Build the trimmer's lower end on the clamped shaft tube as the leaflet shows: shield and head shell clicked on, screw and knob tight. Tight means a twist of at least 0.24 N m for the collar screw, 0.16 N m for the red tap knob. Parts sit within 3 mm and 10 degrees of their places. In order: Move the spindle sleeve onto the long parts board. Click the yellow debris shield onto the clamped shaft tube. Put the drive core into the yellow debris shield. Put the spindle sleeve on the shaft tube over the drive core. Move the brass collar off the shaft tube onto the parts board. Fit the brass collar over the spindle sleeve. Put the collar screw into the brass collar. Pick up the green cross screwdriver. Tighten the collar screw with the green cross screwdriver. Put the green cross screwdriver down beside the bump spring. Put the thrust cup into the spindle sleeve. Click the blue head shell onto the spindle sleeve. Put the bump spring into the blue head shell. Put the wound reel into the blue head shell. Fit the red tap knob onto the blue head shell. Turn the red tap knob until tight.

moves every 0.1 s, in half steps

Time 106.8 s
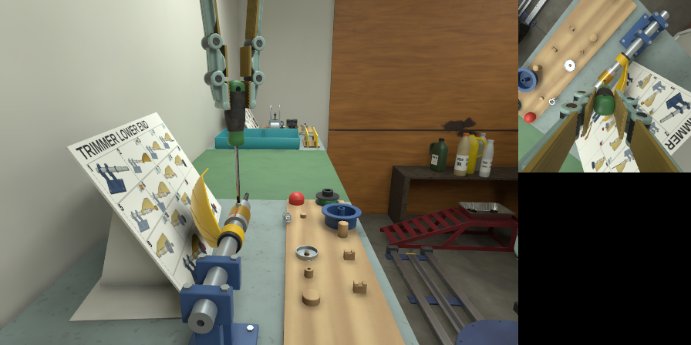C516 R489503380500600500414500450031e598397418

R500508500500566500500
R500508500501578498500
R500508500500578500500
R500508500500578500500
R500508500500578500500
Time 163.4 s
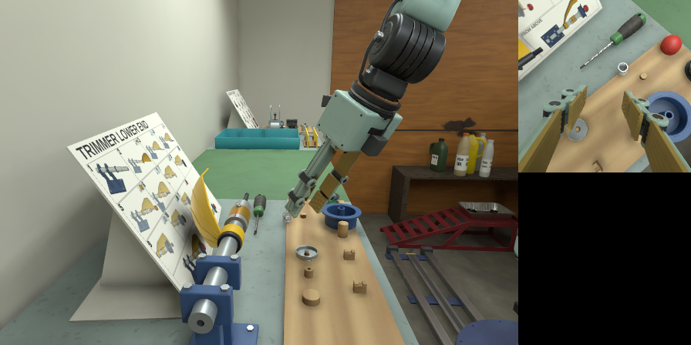C516 R523562412461588527576514564063e612386411

R533498417537476516509
R530504406537476516500
R525516402534478517500
R509528431525484512500
R485536482514492508500
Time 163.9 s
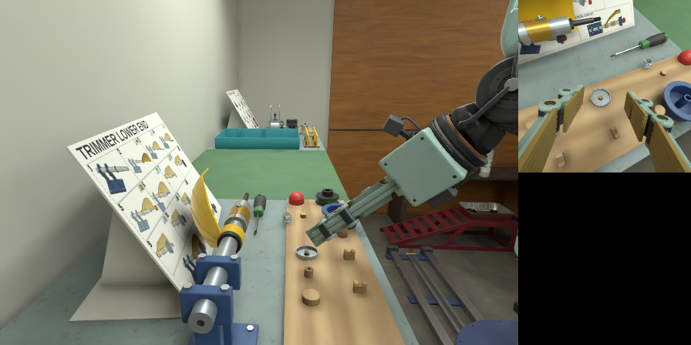C516 R530564387440568542558501581072e617398381

R476530514
R488516509500498500500
hold
R501502503
hold
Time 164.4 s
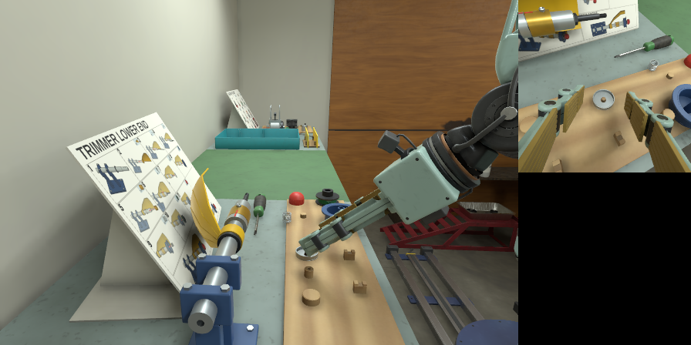C516 R527568389439567542557500582072e614402380

hold
R493510505
R485520510500500500492
R479526513
R481522514500500500485
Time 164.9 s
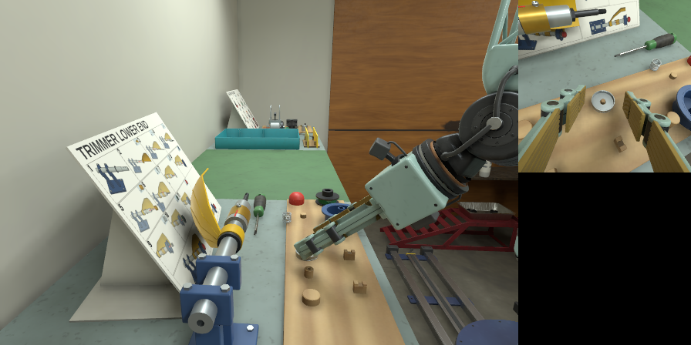C516 R524572391439567543557500582064e611406381

R485516510
R493510505
hold
R499500502
hold
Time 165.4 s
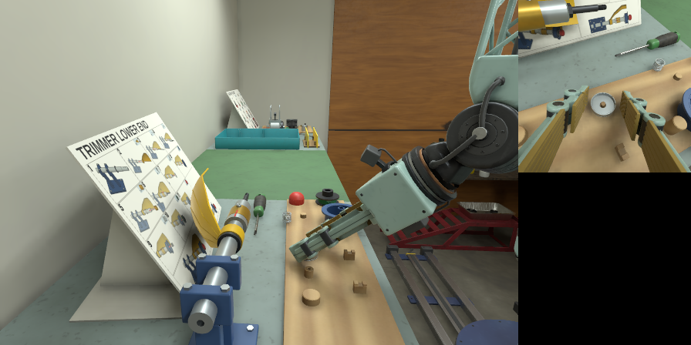C516 R522574392439567543557500582057e608408381

R498500499500500500475
hold
R500500500
hold
hold
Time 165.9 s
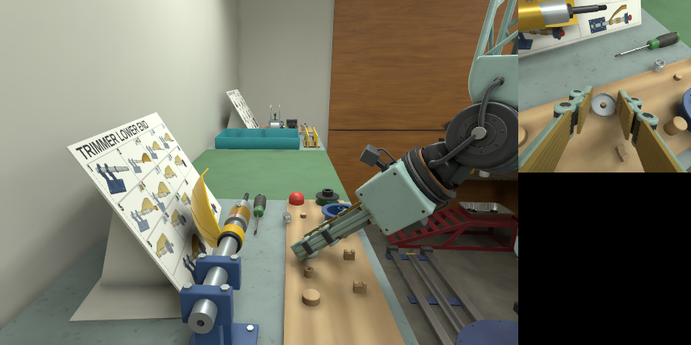C516 R522574392439567543557500582043e608408381

hold
hold
hold
R500478500504496497500
R499454502509492491500
R494444506517486482500
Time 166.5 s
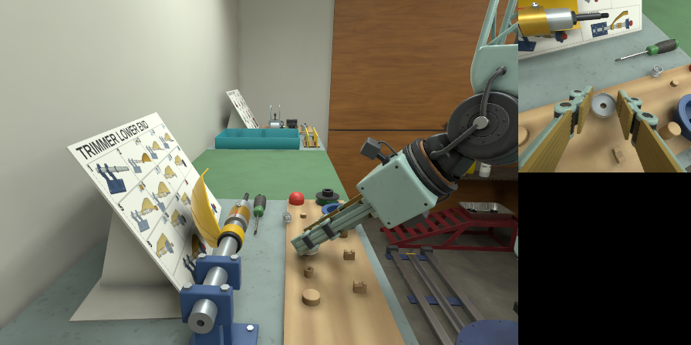C516 R522569392439567543554496584042e611404383

R487448511526478473500
R482458515532476472500
R481466517532474472500
R475474520535472471500
R473478524535472469500
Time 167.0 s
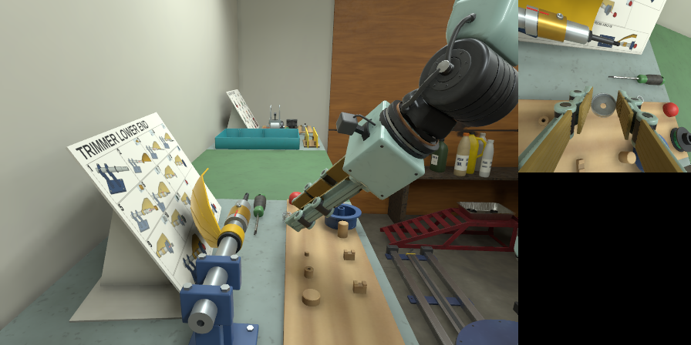C516 R517558397447569549527459587042e612398389

R473484524535472469500
R472488526538470469500
R471492527538468469500
R469494526538468469500
R468496528538468469500
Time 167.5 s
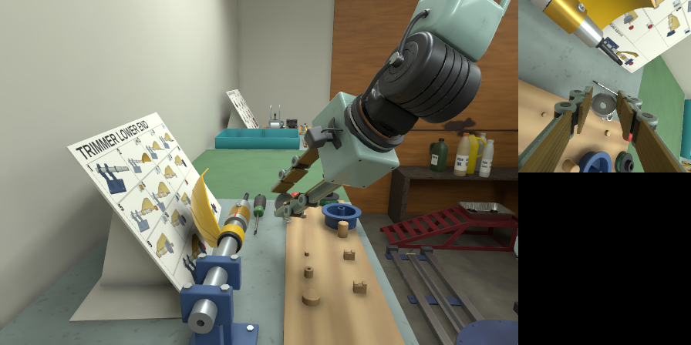C516 R510555403453567557490431572042e606403391

R469496526539468467500
R466498527538468469500
R463498525538468469500
R459498520538468469500
R452498512537470470500
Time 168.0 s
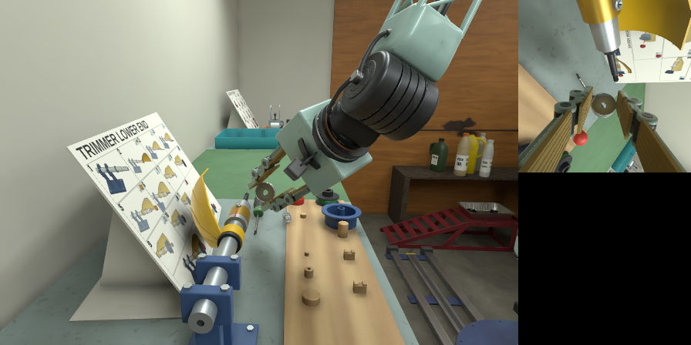C516 R499554411455559567444423531042e599411391

R455496498533474475500
R469498478524480481500
R485498469517486491500
R495498481508492498500
R498500495
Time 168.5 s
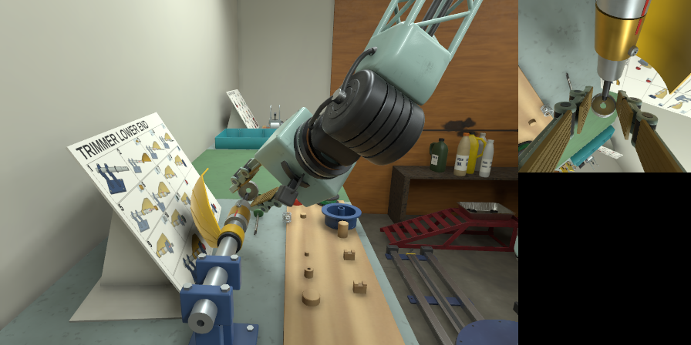C516 R492554407454552572430429506042e596419386

hold
hold
hold
hold
R500500496
R499502493
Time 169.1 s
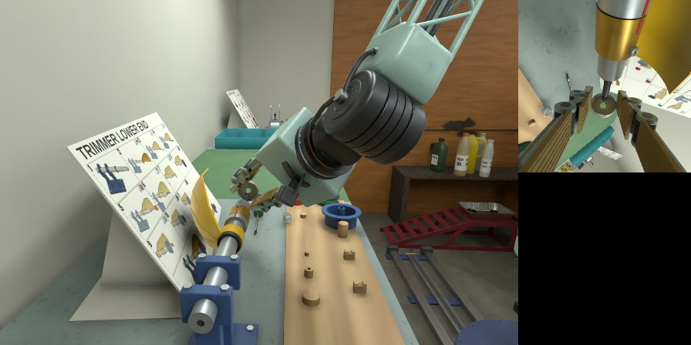C516 R492554407453553571430429506042e596419386

R499502490500498500500
R499502490
R500500488
R498500487
R500500488
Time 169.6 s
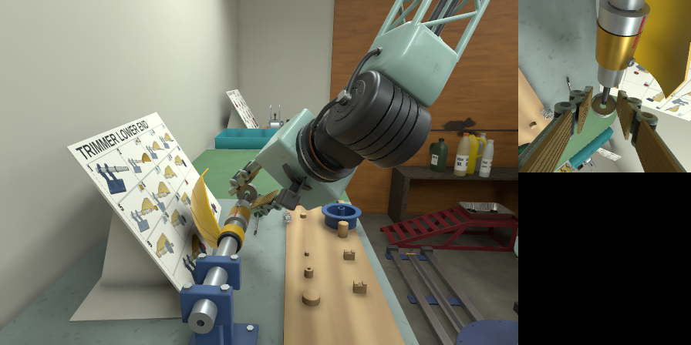C516 R492554404453553571430429506042e597420385

R499500490
R499500490
R499500490
R500500488
R500500488
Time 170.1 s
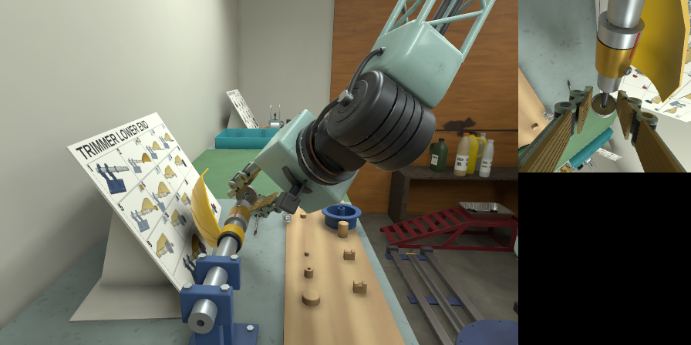C516 R492554400453553571430429506042e597421383

R500500488
R500500488
R500500488
R499500490
R497500489
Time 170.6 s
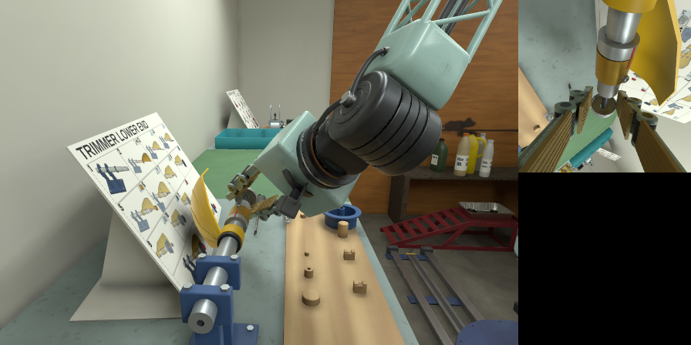C516 R491554397453553571430429506042e597422381

R498500487
R499500486
R500500500
hold
R500498500500500500500
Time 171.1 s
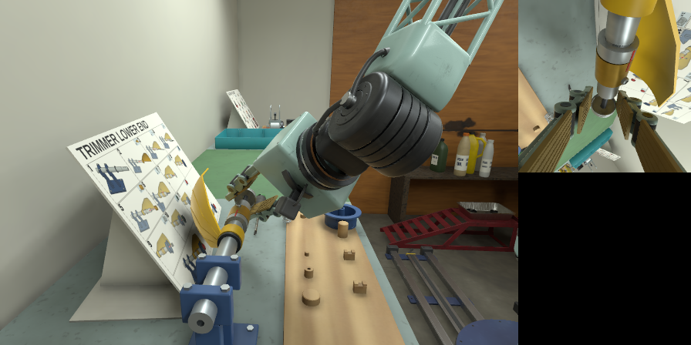C516 R491554397453552571430429505042e597423381

hold
hold
hold
hold
hold
R502498497
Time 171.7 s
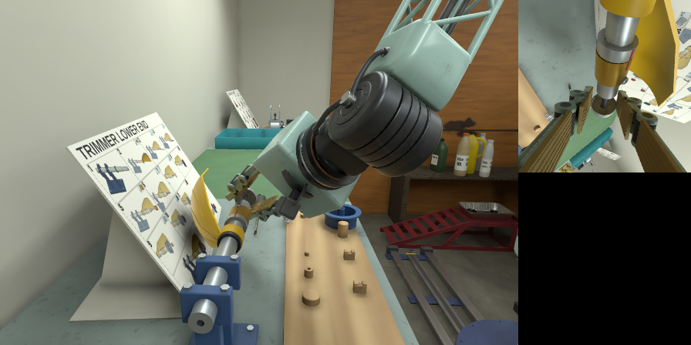C516 R491554397453552571430429506042e597423381

hold
hold
R501498498
R501498498
R501498498
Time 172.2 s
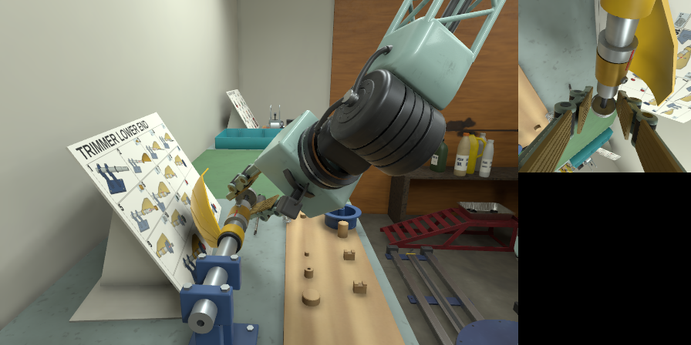C516 R492554396453552571430429506042e598422381

R501498498
R501498498
hold
R499500497
hold
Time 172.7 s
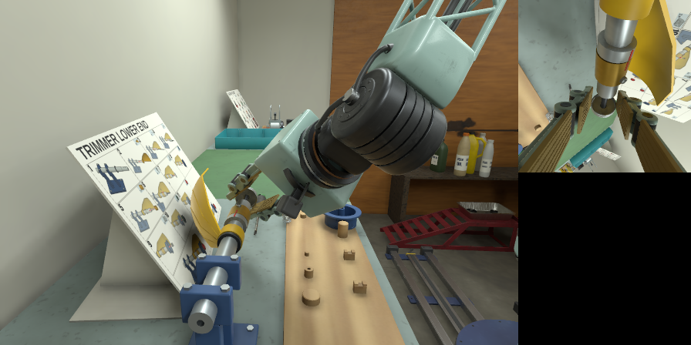C516 R492554396453553571430429506042e598422381

hold
hold
R501498498
R501498494
R499500490
